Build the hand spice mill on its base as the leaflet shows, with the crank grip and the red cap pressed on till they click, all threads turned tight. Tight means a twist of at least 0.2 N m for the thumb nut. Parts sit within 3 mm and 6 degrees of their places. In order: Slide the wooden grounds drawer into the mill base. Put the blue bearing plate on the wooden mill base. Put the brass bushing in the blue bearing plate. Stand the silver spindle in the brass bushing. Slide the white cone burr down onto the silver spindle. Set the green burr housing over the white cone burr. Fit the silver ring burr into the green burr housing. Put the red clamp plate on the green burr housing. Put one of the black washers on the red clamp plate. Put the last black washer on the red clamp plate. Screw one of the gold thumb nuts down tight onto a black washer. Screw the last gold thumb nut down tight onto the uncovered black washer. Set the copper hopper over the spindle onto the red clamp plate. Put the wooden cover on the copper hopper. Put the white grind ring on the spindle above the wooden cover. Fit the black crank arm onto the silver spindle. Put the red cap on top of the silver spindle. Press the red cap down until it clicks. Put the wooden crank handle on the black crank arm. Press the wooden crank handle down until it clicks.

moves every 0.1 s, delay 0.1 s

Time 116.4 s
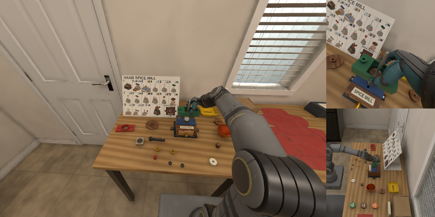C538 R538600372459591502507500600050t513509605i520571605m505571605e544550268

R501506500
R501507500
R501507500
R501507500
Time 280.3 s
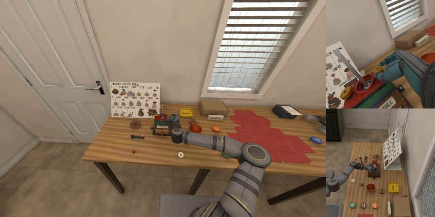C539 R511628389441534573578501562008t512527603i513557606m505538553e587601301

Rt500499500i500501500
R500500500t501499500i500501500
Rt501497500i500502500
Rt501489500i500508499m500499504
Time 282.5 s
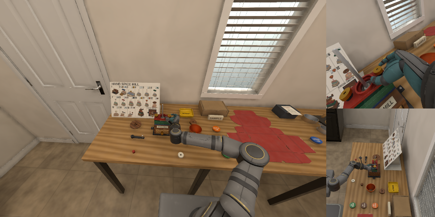C539 R511628389444534576580500560024t513514604i513564605m505537562e586601302

R514486493498498498500
R519472496495494495500
R521457501492491492500e514467470
R522445508489487489500e509459468
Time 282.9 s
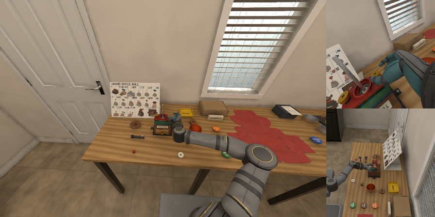C539 R515623388443537573579500562024t513514604i513564605m505537562e588598299

R522437511487485487500e502456470
R521435512487485487500e496459475
R519438511488485488500e492467483
R515447509490487490500e492479491
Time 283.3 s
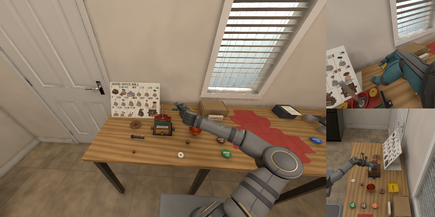C539 R522606391440554559569499572024t513514604i513564605m505537562e590586290

R511459507492490493500
R507474504495493496500
hold
R501495501499498499500
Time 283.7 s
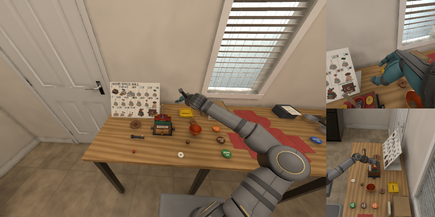C539 R525594392439563548561500579024t513514604i513564605m505537562e588580288

hold
hold
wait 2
R506495491
R513489481
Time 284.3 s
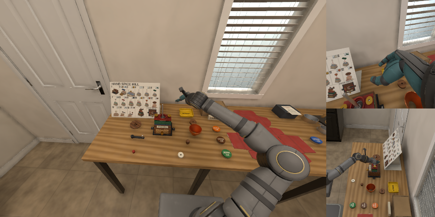C539 R525594392438564547561500580024t513514604i513564605m505537562e588580288

R521481468
R527476458
R530472452
R531471449
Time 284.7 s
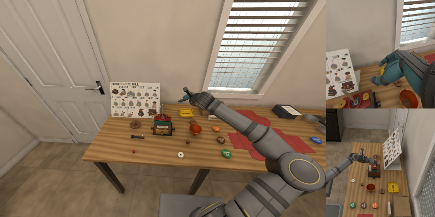C539 R530589385438563547561500580024t513514604i513564605m505537562e592579281

R532470448
R532470448
R531470450
R528471454
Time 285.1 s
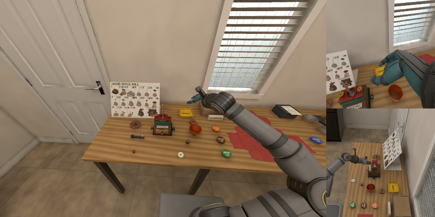C539 R539580370439563547561500579024t513514604i513564605m505537562e598581267

R523475463
R517480472
R511487484
R506493492
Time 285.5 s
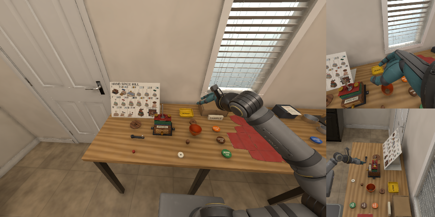C539 R547572357438563547561500580024t513514604i513564605m505537562e601584258

hold
hold
hold
hold
R500500501500501500500
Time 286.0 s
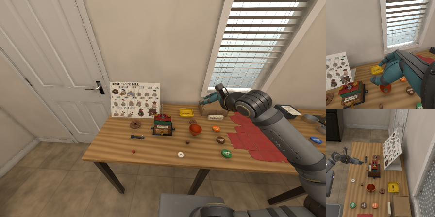C539 R548571355438563547561500580024t513514604i513564605m505537562e601585257

R499501502499502499500
R499502503499505499500e498495503
R499504505498508499500
R499505507498511499500
R499507509498514498500e491484504
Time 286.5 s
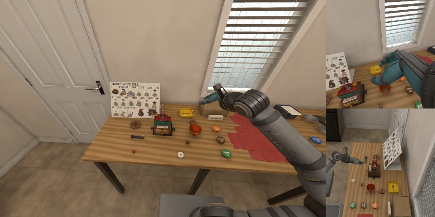C539 R548571356441564548564500577024t513514604i513564605m505537562e600584258

R499507510498518498500e488480505
R499506511500521497500e485477506
R500505511502524497500e482474505
R501502511505527497500e478471505
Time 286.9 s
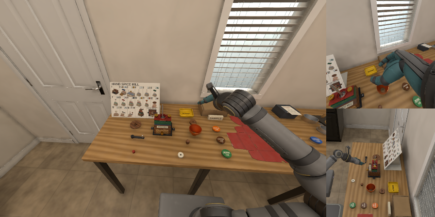C539 R548574359451566556575501566024t513514604i513564605m505537562e597579259

R501499511509529497500e474469505
R501494511514531496500e470467506
R499489510520531495500
R497483508527530495500
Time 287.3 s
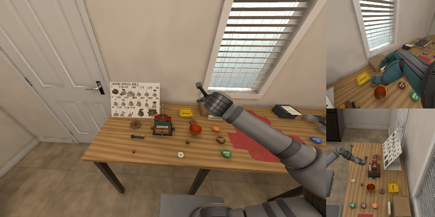C539 R549574362471563572591494541024t513514604i513564605m505537562e590569261

R493478505533528494500
R487473503540524494500
R482473502544520492500
R479478504545514488500
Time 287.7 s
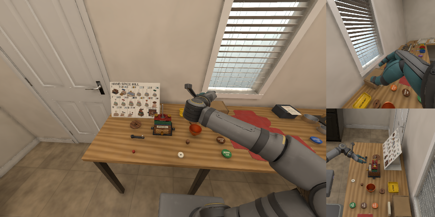C539 R549567365500539592598481508024t513514604i513564605m505537562e578559262

R486488507538510483500
R500498511526509480500e436481509
R518503512514511479500e444487506
R533501509506514480500
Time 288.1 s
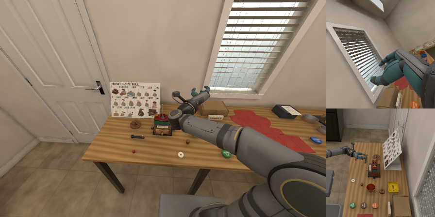C539 R545561367516498599593468484024t513514604i513564605m505537562e559551265

R543492504502516481500e457495498
R546482498502516483500e461496492
R545472493502514487500e463498487
R539467491502510493500
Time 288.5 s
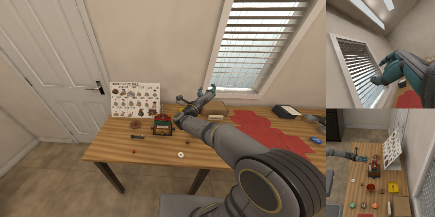C539 R556560369529488595581451469024t513514604i513564605m505537562e545549265

R531465492502504501500e471499477
R522467495501496510500e478500473
R511470500500488517500e485501469
R502473502500481523500e492501466
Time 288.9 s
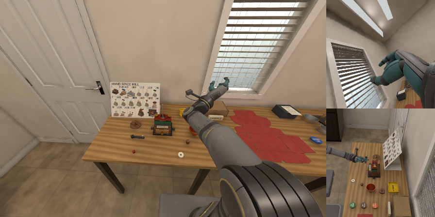C539 R566550367534485593577449463024t513514604i513564605m505537562e535548259

R497472501501477527500e499502464
R493470499503473530500e506502463
R490468497504469530500e513503463
R487468497504465528500e518504465
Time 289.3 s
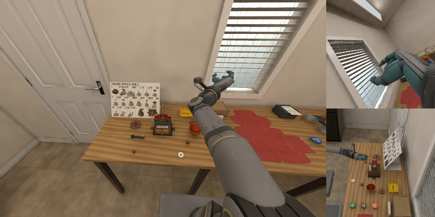C539 R565542368517491598594471481024t513514604i513564605m505537562e534549249

R483472499501462522500e519505470
R479481502497461511500e517505477
R476494504491463500500
R475509504486466490500
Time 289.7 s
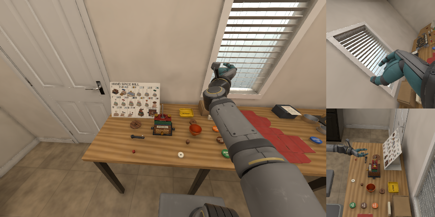C539 R559533367483489598598496517024t513514604i513564605m505537562e539550240

R476524502482470483500e500501495
R479535499479473480500e497501497
R483544495477476479500e496500499
R490550491475479480500
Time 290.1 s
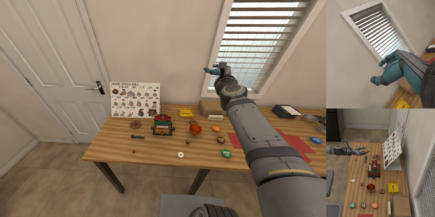C539 R550538367451508587586489549024t513514604i513564605m505537562e539550237

R494551488475482482500
R498550485476484485500
R501546484477487487500
R503542483479489489500
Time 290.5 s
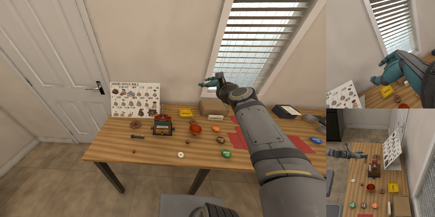C539 R547554364439538570572488569024t513514604i513564605m505537562e538551237

R505536483481491491500
R505529485484493493500
R505522488487495494500
R503515491491497496500
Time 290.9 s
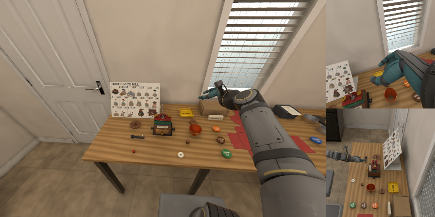C539 R548566358438557553563496578024t513514604i513564605m505537562e537550238

R502509495
R501505498497499499500
hold
hold
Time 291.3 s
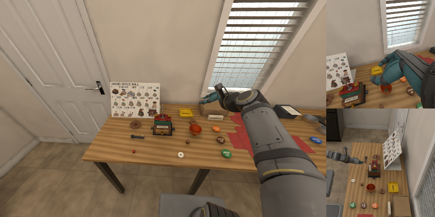C539 R548570355439563547561500579024t513514604i513564605m505537562e537550238

R501500501
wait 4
Rt500498501i500504501m500500504
Rt499490501i502512501m499504518
Rt500482500i504517500m499523536
